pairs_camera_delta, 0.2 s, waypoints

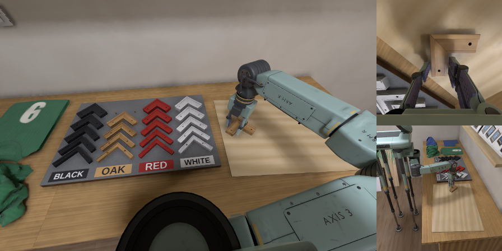R 195 2 635, 0 64 77, 74 52 -43, 42. Base. Head -8 50. Camera 526, 0 -64 -77

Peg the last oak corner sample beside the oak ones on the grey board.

position x=+0 y=+4 z=+6 rotation rx=+0.1 ry=+0.0 rz=+0.0 | base forward=+0 left=+0 turn_left=+0.0 | head pan=+0.1 tilt=+0.0
